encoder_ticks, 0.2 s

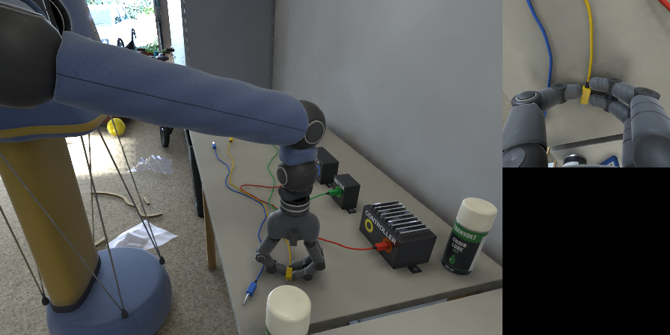R joints 95 67 -114 90 -71 1 122, 715 -624 2, 0 -1 -100, 99 -15 0, 9, tips 0 -17 159, 15 14 160, -15 14 160. Torso joints 734. Base. Camera 583 -1172 571, 7 88 -47, 100 -7 1
3127,2805,754,3073,1244,2061,3438,9,0,-17,159,15,14,160,-15,14,160,734,0,0,2048

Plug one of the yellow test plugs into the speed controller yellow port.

3126,2805,753,3073,1245,2061,3438,6,0,-15,156,15,11,158,-15,11,159,734,0,0,2048
